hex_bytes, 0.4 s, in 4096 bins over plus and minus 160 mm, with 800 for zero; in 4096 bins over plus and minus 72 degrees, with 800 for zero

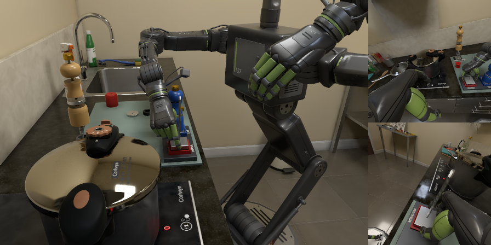R -20 429 750, 33 94 3, 4 2 -100, 31, tips 16 15 124, 16 77 126, 6 45 62, -10 42 56, -22 42 51. L 180 188 560, -17 92 34, 89 0 45, 70, tips 15 -4 124, 21 -89 125, 4 -89 125, -13 -90 122, -27 -92 108. Base. Camera 487, 0 44 90, 100 0 0

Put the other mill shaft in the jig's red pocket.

7F080182B8048007FED54800800800800800800800800800800800800800800800800800800800800800432800800800800800800800800800800800800800800800800800800
